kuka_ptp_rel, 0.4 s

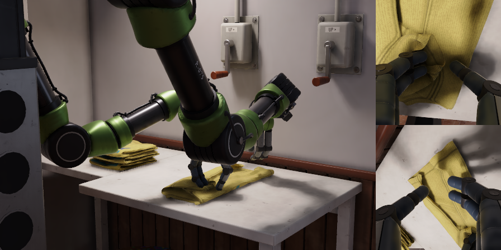R joints -8 30 76 48 -65 126, 715 -22 77, 19 31 -93, -51 -78 -37, 27, tips 0 -22 145, 12 22 147, -12 22 147. L joints -19 16 95 36 -92 120, 533 -5 22, 1 1 -100, 7 -100 0, 32, tips 0 25 146, 12 -24 146, -12 -24 146. Torso joints 551. Base. Camera -561 -830 431, 76 62 -18, 63 -77 -1

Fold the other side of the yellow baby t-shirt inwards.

R: PTP_REL {A1 -0.91, A2 -0.12, A3 2.24, A4 -8.81, A5 -0.11, A6 9.43}
R: GRIP(26.7)
R: SET_middle({middle_x 0.0, middle_y -1.3, middle_z 0.0})
L: PTP_REL {A1 -0.94, A2 -0.95, A3 1.28, A4 -0.31, A5 0.25, A6 0.91}
L: GRIP(32.3)
